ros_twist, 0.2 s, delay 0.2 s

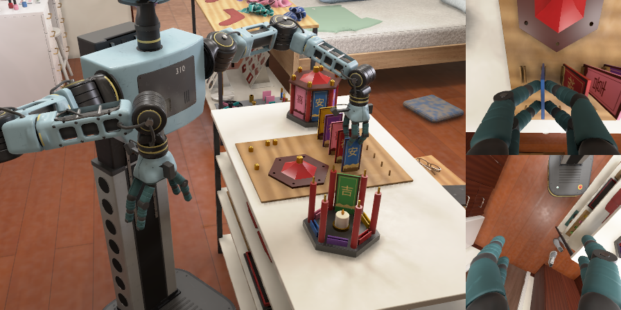R 386 -275 314, 0 0 -100, 0 100 0, 112, tips 19 -66 131, 19 66 131, -19 66 131, -19 -66 131. L 384 544 129, 0 0 -100, -82 57 0, 2, tips 19 8 132, 19 -10 131, -19 -9 132, -19 9 132. Base. Camera 1118 -829 979, -58 63 -51, 74 68 -1

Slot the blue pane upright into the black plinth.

right_twist: {linear: {x: 0.000, y: 0.000, z: 0.000}, angular: {x: 0.00, y: 0.00, z: 0.00}}
right_gripper: {position: 0.112}
right_thumb: {thumb_x: 0.000, thumb_y: 0.000, thumb_z: 0.000}
right_index: {index_x: 0.000, index_y: 0.000, index_z: 0.000}
right_middle: {middle_x: 0.000, middle_y: 0.000, middle_z: 0.000}
right_ring: {ring_x: 0.000, ring_y: 0.000, ring_z: 0.000}
left_twist: {linear: {x: 0.001, y: 0.000, z: 0.061}, angular: {x: 0.00, y: 0.00, z: 0.00}}
left_gripper: {position: 0.000}
left_thumb: {thumb_x: 0.000, thumb_y: 0.000, thumb_z: 0.000}
left_index: {index_x: 0.000, index_y: 0.000, index_z: 0.000}
left_middle: {middle_x: 0.000, middle_y: 0.000, middle_z: 0.000}
left_ring: {ring_x: 0.000, ring_y: 0.005, ring_z: 0.001}
cmd_vel: {linear: {x: 0.000, y: 0.000}, angular: {z: 0.00}}
